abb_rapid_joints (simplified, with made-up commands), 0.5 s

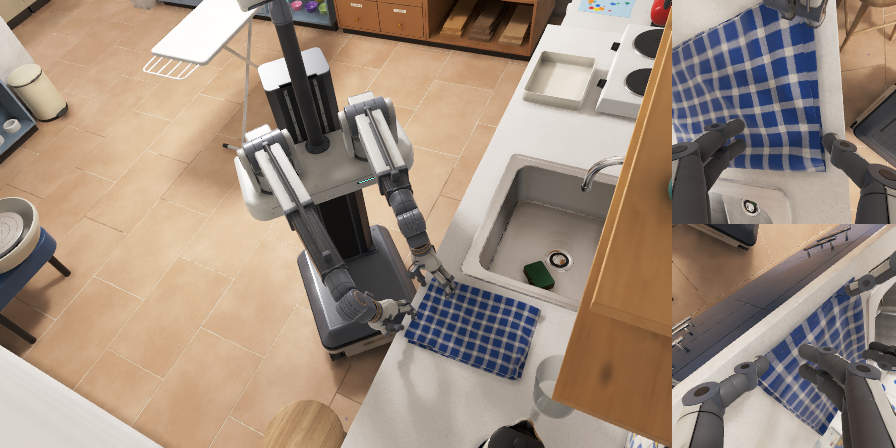R joints -8 87 199 33 -86 -101, 651 52 958, -5 54 -84, -28 80 54, 30, tips 0 -24 145, 12 23 147, -12 23 147. L joints -3 90 36 -8 -71 37, 587 172 968, 33 12 -94, -78 -52 -34, 80, tips 0 49 146, 12 -48 147, -12 -48 147. Torso joints 689. Camera 1329 -107 2336, -62 4 -78, 28 94 -17
T_ROB_R: MoveAbsJ [-8.2,86.7,199.5,33.2,-85.7,-100.9], v10, fine, tool0;
T_ROB_R: g_MoveTo 29.9;
T_ROB_R: Set_thumb [0.0,-24.3,145.4];
T_ROB_R: Set_index [11.5,22.8,146.7];
T_ROB_R: Set_middle [-11.5,22.7,146.7];
T_ROB_L: MoveAbsJ [-3.4,89.8,35.7,-8.4,-70.8,37.4], v10, fine, tool0;
T_ROB_L: g_MoveTo 79.5;
T_ROB_L: Set_thumb [0.0,48.6,145.6];
T_ROB_L: Set_index [11.5,-48.3,146.6];
T_ROB_L: Set_middle [-11.5,-47.7,146.8];
Set_torso [688.6];

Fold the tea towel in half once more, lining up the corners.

T_ROB_R: MoveAbsJ [-9.0,85.8,191.6,33.3,-84.5,-100.8], v80, fine, tool0;
T_ROB_R: g_MoveTo 29.6;
T_ROB_R: Set_thumb [0.0,-24.4,145.4];
T_ROB_R: Set_index [11.5,22.9,146.7];
T_ROB_R: Set_middle [-11.5,22.3,146.7];
T_ROB_L: MoveAbsJ [-3.2,88.6,43.1,-8.0,-71.2,50.6], v60, fine, tool0;
T_ROB_L: g_MoveTo 79.6;
T_ROB_L: Set_thumb [0.0,49.0,145.6];
T_ROB_L: Set_index [11.5,-47.7,147.0];
T_ROB_L: Set_middle [-11.5,-48.4,146.7];
